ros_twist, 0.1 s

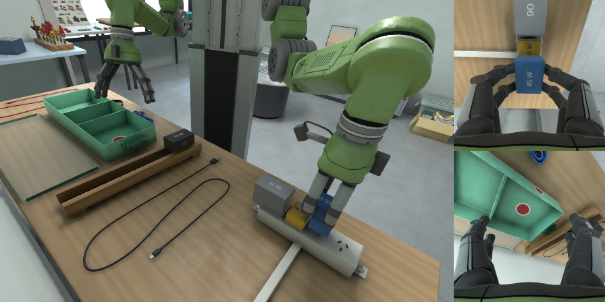R 295 -181 133, 28 5 -96, -19 98 0, 126, tips 18 -74 147, 18 74 147, -18 74 147, -18 -74 147. L 519 384 103, 0 0 -100, -92 40 0, 37, tips 19 26 145, 18 -27 146, -18 -27 145, -18 26 146. Base. Camera 855 276 416, -80 -20 -57, -28 96 6

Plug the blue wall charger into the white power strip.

right_twist: {linear: {x: 0.000, y: 0.000, z: 0.000}, angular: {x: 0.00, y: 0.00, z: 0.00}}
right_gripper: {position: 0.126}
right_thumb: {thumb_x: 0.000, thumb_y: 0.000, thumb_z: 0.000}
right_index: {index_x: 0.000, index_y: 0.000, index_z: 0.000}
right_middle: {middle_x: 0.000, middle_y: 0.000, middle_z: 0.000}
right_ring: {ring_x: 0.000, ring_y: 0.000, ring_z: 0.000}
left_twist: {linear: {x: 0.016, y: -0.007, z: -0.001}, angular: {x: 0.00, y: 0.00, z: 0.00}}
left_gripper: {position: 0.022}
left_thumb: {thumb_x: 0.000, thumb_y: 0.000, thumb_z: 0.000}
left_index: {index_x: 0.000, index_y: 0.000, index_z: -0.010}
left_middle: {middle_x: 0.000, middle_y: 0.000, middle_z: 0.000}
left_ring: {ring_x: 0.000, ring_y: 0.000, ring_z: 0.000}
cmd_vel: {linear: {x: 0.000, y: 0.000}, angular: {z: 0.00}}
